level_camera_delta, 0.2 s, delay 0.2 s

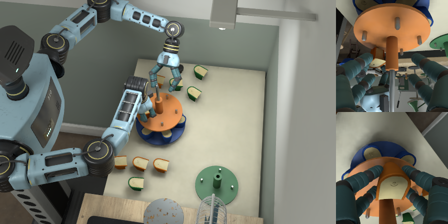R -149 1386 901, 0 99 16, -58 -13 81, 25, tips 20 -19 128, 19 21 129, -19 24 130, -19 -27 130. L -69 1335 988, -23 69 -68, 95 0 -32, 56, tips 18 36 131, 19 -36 131, -19 -36 131, -19 36 131. Base. Camera 1537, -3 84 54, 100 4 0

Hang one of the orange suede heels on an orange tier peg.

R500510500500500500485t499519493i501464479m501462479r501543476 L500500500500500500499t500500500i500501500m500499500r500500500 B500500500
